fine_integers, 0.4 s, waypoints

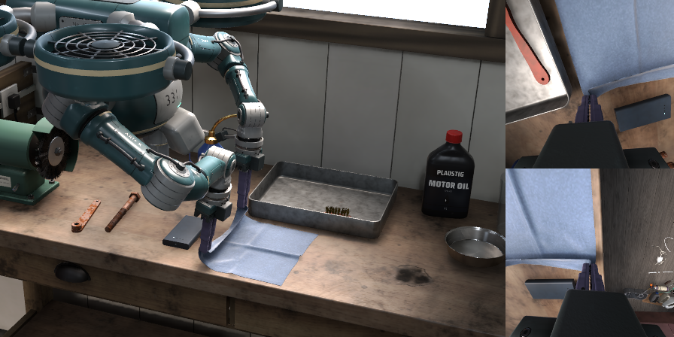R 199 31 915, -18 11 -98, -19 -98 -7, 2. L 200 265 916, -6 -6 -100, -18 -98 7, 2. Camera 831 -1494 1861, -30 86 -42, 94 34 2
19919,3059,91508,-30202,2867,2922,193,20044,26456,91593,30591,-2882,-833,196

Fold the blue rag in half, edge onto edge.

16188,3126,88763,-30097,2784,3799,485,16251,26555,88636,30592,-2880,-838,486
